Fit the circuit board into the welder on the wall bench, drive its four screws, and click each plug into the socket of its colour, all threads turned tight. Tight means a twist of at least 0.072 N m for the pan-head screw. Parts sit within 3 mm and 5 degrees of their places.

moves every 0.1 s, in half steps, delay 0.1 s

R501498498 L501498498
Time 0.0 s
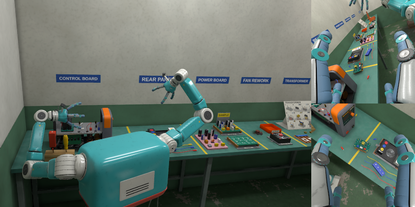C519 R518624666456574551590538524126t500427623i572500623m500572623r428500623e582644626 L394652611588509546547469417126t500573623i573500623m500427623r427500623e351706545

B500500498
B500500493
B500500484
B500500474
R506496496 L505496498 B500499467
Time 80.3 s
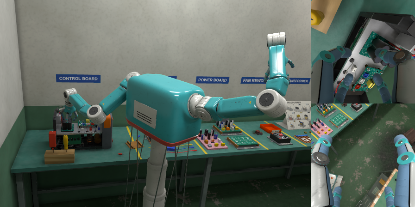C519 R651556559546574549533538413126t500427623i572500623m500572623r428500623e616575492 L356686672485595527401486494058t500536623i535500623m500464623r464500623e418649613

L457506434474482484500
L456508432476484483500
L457508430480486484500
L464508441487490489500
L473504457493494495500
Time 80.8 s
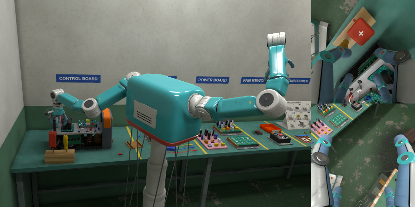C519 R651556559546574549533538413126t500427623i572500623m500572623r428500623e616575492 L344689652498600504402499479058t500536623i535500623m500464623r464500623e409640616

L483502475496498499500
L492500487
hold
hold
L500498500
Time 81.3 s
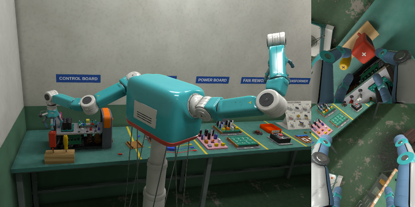C519 R651556559546574549533538413126t500427623i572500623m500572623r428500623e616575492 L340690646501600500403501477058t500536623i535500623m500464623r464500623e407636618

hold
L500502500
L497518497500502500500
L494538494499504502500e502516513
L494556494e504524518
L496568494e504526525
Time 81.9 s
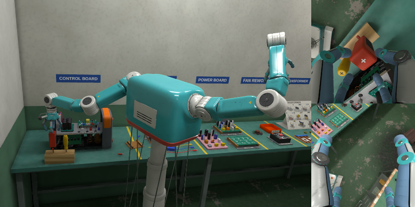C519 R651556559546574549533538413126t500427623i572500623m500572623r428500623e616575492 L339696644500600500402500479058t500536623i535500623m500464623r464500623e407638619

L499574497
L500574500
L500562500
L500544500
L500524500
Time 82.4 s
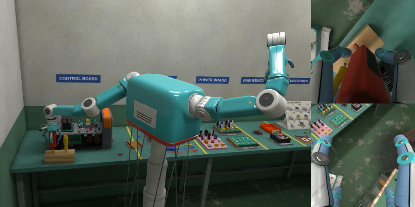C519 R651556559546574549533538413126t500427623i572500623m500572623r428500623e616575492 L339714644500600500402500478058t500536623i535500623m500464623r464500623e407643626

L500506500
hold
hold
Lt500495500i495500500m500504500r505500500
L499498502
Lt500495500i495500500m500504500r505500500
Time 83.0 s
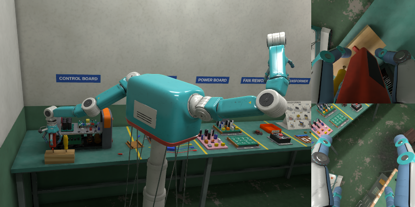C519 R651556559546574549533538413126t500427623i572500623m500572623r428500623e616575492 L339717644500600500402500479056t500535623i535500623m500465623r465500623e407644628

Lt500495500i495500500m500504500r505500500
L502498501t500496500i495500500m500504500r505500500
Lt500496500i495500500m500504500r505500500
Lt500496500i495500500m500504500r505500500
Lt500496500i495500500m500504500r501500500
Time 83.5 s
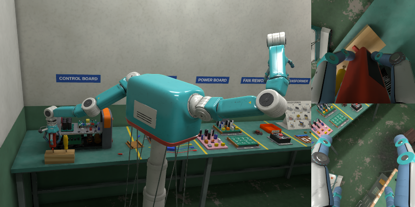C519 R651556559546574549533538413126t500427623i572500623m500572623r428500623e616575492 L339717644500600500402500478042t500527623i527500623m500471623r472500623e407644628

Lt500501500i500500499m500504500
Lt500494497i490500496m500509497r511500496
Lt500479490i471500484m500527486r531500484
Lt500468480i458500469m500540471r543500469
L500498500t500467478i456500464m500543466r545500464
Li457500465m500542467
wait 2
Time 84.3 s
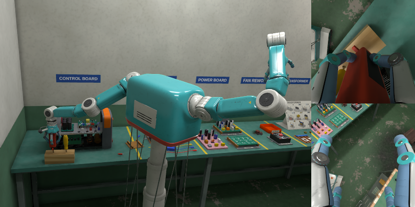C519 R651556559546574549533538413126t500427623i572500623m500572623r428500623e616575492 L339717644500600500402500478035t500524622i524500622m500475622r475500622e407644628

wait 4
L500478500
L500456500
L500436500
L503426499e501488473
L503422503e500486475
L508424507502500501500
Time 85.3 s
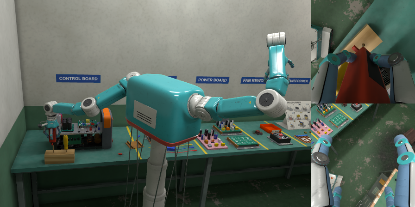C519 R650556559546574549533538413126t500427623i572500623m500572623r428500623e616575492 L339705644500600500402500479035t500524622i524500622m500475622r475500622e407642623

L517422517506500506500
L527416525512500513500
L534420531521500518500
L533428533526502522500e541522457
L535432540528502523500e544538477
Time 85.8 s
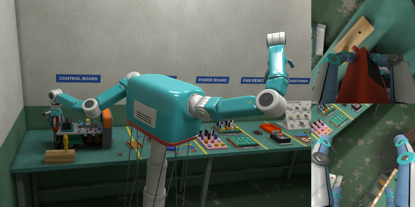C519 R650556559546574549533538413126t500427623i572500623m500572623r428500623e616575492 L344685649491599509403493478035t500524622i524500622m500475622r475500622e412640611

L537434545529500521500e541544493
L543434551528500516500e535538497
L551436560527502514500
L554442570525502509500
L556454575519504500500
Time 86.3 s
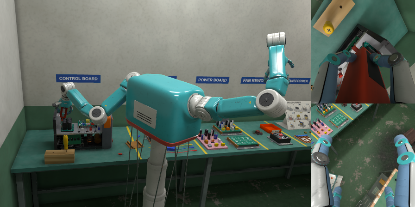C519 R650556559546574549533538413126t500427623i572500623m500572623r428500623e616575492 L354667663473590534405481475035t500524622i524500622m500475622r475500622e423650608

L561470581511504493500
L564482584502504488500
L566488585493502483500
L566492583484502479500
L563498580478502479500e449476560
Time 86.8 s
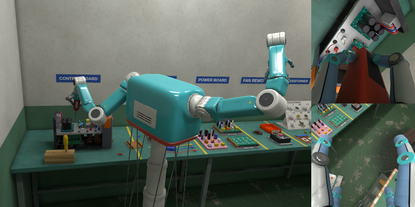C519 R651556559546574549533538413126t500427623i572500623m500572623r428500623e616575492 L371660685480589540403489476035t500524622i524500622m500475622r475500622e419652616

L559502574473502480500e443460558
L555506566468502482500e441446553
L553510561467500486500e446444564
L555514562469500491500e455448569
L555518562472500494500e467456571
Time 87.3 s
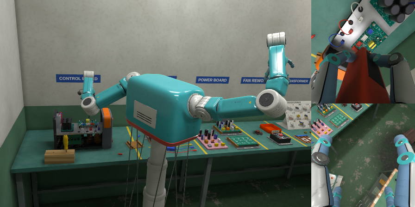C519 R650556559546574549533538413126t500427623i572500623m500572623r428500623e616575492 L387663704497599515402500479035t500524622i524500622m500475622r475500622e404641632

L548516551482500498500e477466558
L536510536492500499500e486476533
L521506518496500499500e493486521
L512500508
L505498504
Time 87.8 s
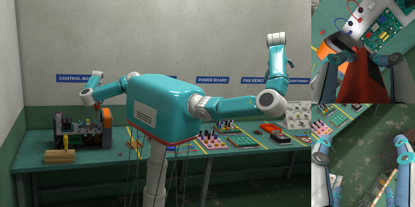C519 R651556560546574549533538413126t500427623i572500623m500572623r428500623e616575492 L398667715500600500402499479035t500524622i524500622m500475622r475500622e398633645

hold
hold
hold
L496504492
L492514487
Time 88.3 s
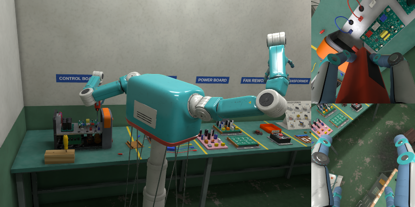C519 R651556559546574549533538413126t500427623i572500623m500572623r428500623e616575492 L399668716500600500402500479035t500524622i524500622m500475622r475500622e398633646

L494516487
L496514492
L498512495
L498510499
L500510500
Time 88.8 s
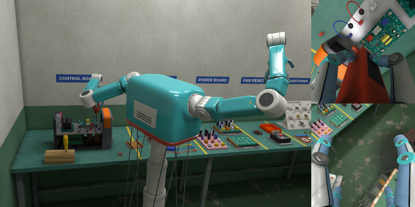C519 R651556559546574549533538413126t500427623i572500623m500572623r428500623e616575492 L397673713500600500402500479035t500524622i524500622m500475622r475500622e399635643

L502514501
L502516501
L500516500i457501466
hold
hold
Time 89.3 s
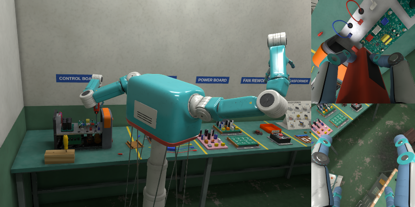C519 R651556559546574549532538413126t500427623i572500623m500572623r428500623e616575492 L398673713499600500402499479035t500523622i523500622m500475622r475500622e400635643

hold
hold
L500516500
hold
L500516500
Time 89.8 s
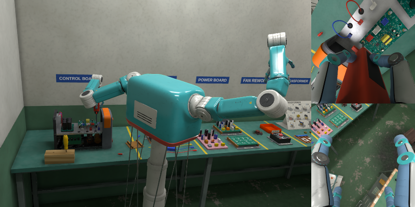C519 R651556559546574549533538413126t500427623i572500623m500572623r428500623e616575492 L398673713499600500402499479035t500523622i523500622m500475622r475500622e400635643

hold
hold
L498516499
hold
hold
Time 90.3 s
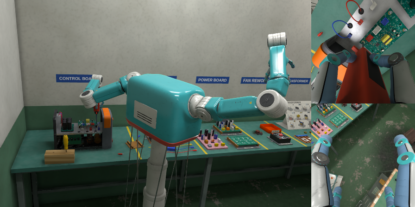C519 R651556559546574549532538413126t500427623i572500623m500572623r428500623e616575492 L398674713499600500402499479035t500523622i523500622m500475622r475500622e400636643

L500516500
hold
L500516500498502499500
hold
hold
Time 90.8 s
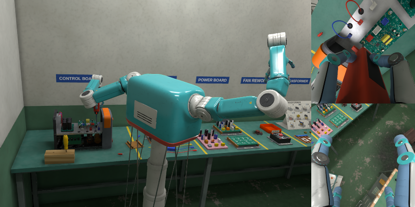C519 R651556559546574549532538413126t500427623i572500623m500572623r428500623e616575492 L398674713499600500402499480035t500523622i523500622m500475622r475500622e400636643

hold
L498516499
hold
hold
hold
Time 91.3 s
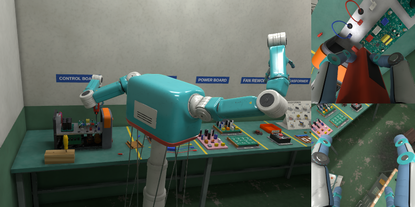C519 R651556559546574549532538413126t500427623i572500623m500572623r428500623e616575492 L398674713499600500402499480035t500523622i523500622m500475622r475500622e400636643

L500516500
hold
hold
hold
hold
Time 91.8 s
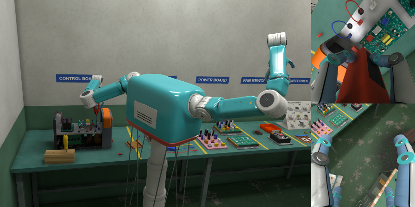C519 R651556559546574549532538413126t500427623i572500623m500572623r428500623e616575492 L398674713499600500402499480035t500523622i523500622m500475622r475500622e400636643

hold
L500514500501502498500
L499498502500500500500
hold
hold
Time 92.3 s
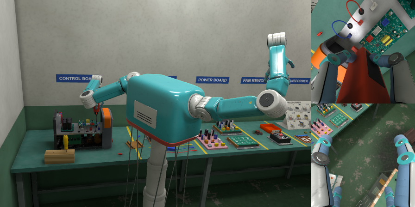C519 R651556559546574549533538413126t500427623i572500623m500572623r428500623e616575492 L397674713499600500403499478035t500523622i524500622m500475622r475500622e400636642

hold
hold
L499496502500500500500
L499490502500498500500
L496478501
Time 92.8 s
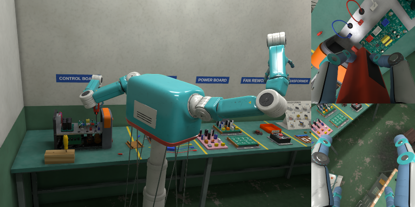C519 R651556559546574549533538413126t500427623i572500623m500572623r428500623e616575492 L397674713499600500403499477035t500523622i524500622m500475622r475500622e400636643

L488462498
L463446491
L437452480500502500500
L413474476499504497500
L402494476
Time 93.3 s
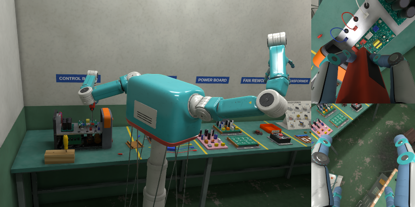C519 R651556559546574549532538413126t500427623i572500623m500572623r428500623e616575492 L387665711499600500403499478035t500523622i524500622m500475622r475500622e397630642

L412506478500502500500
L430508482
L453506488
L475502493
L490498499500502500500
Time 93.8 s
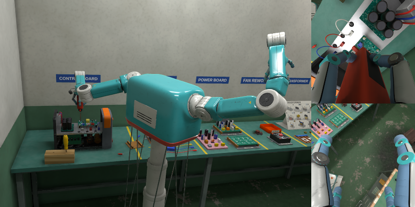C519 R651556559546574549533538413126t500427623i572500623m500572623r428500623e616575492 L368668706500600500402500479035t500524622i524500622m500475622r475500622e396625640

L498496499
hold
hold
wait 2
L499506496
L498516493e505516498
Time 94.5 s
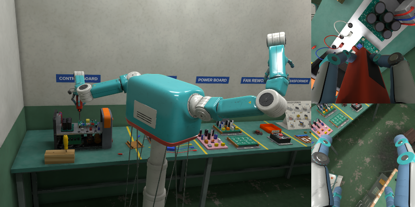C519 R650556559546574549533538413126t500427623i572500623m500572623r428500623e616575492 L368668706500600500402500480035t500524622i524500622m500475622r475500622e396625640

L498518495
L498512499
L500508500
L500508500
L501512498
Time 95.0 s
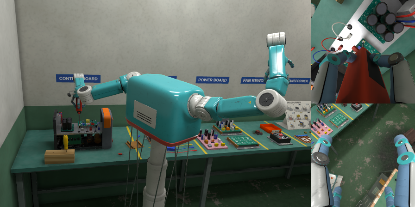C519 R650556559546574549533538413126t500427623i572500623m500572623r428500623e616575492 L367673705500600500402500480035t500524622i524500622m500475622r475500622e397628640

L501514498
L501516498
hold
hold
L498516499
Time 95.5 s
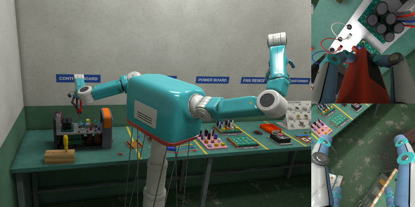C519 R651556559546574549532538413126t500427623i572500623m500572623r428500623e616575492 L367673705500600501402500480035t500523622i524500622m500475621r475500622e397628640

hold
L500516500
L500516500498500499500
hold
hold
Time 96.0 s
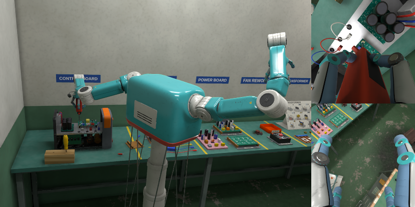C519 R651556559546574549533538413126t500427623i572500623m500572623r428500623e616575492 L367674705500600500402500480035t500523622i524500622m500475621r475500622e397628640

L498516499
hold
hold
hold
L500516500
